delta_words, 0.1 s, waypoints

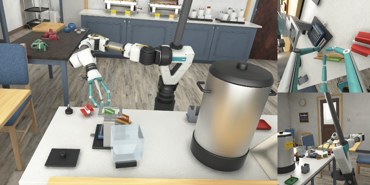R -141 608 1029, 39 75 -54, -11 61 78, 23, tips 0 -20 199, 11 6 199, -17 13 202. Base. Camera 700, 3 45 89, 100 -8 0

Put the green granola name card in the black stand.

R up 2 away 23 tipaway 10 cw 10 tipright 13 close 1t500501500i500500500m500499500 B500500500
